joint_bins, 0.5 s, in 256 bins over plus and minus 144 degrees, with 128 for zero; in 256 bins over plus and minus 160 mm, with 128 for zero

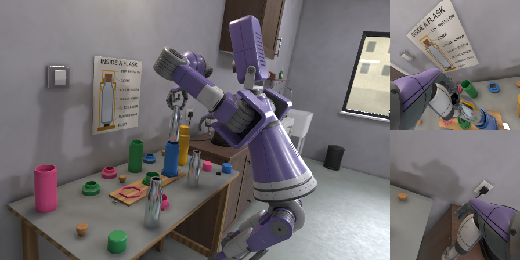R joints 137 81 -123 125 -131 65 -104, 468 -351 173, 1 -1 -100, 93 -36 1, 85, tips 14 -3 124, 24 96 126, 7 97 125, -10 40 66. L joints 147 24 -93 117 88 -105 119, 435 42 367, 0 -1 -100, -87 -50 0, 28, tips 15 -25 124, 24 -68 125, 6 -69 125, -10 -43 56. Torso joints 432. Base. Camera -246 1052 571, 47 -85 -24, -85 -51 13

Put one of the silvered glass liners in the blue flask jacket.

128 128 128 128 128 128 128 225 128 128 128 128 128 128 128 128 128 128 128 128 123 128 124 132 122 131 133 37 128 128 128 128 128 128 128 128 128 128 128 128 128 128 128 128
